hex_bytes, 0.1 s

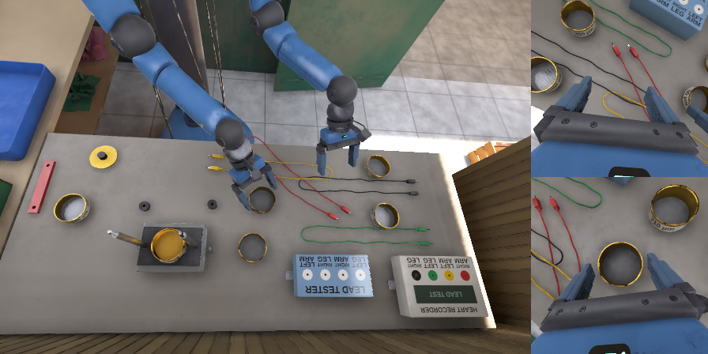R 56 735 240, 41 79 -46, -75 1 -66, 94. L 283 676 321, 18 81 -56, -95 0 -31, 94. Camera 780, 9 92 38, 100 -10 0

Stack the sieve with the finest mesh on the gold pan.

7FE7FF857800800800000800801800800800800000
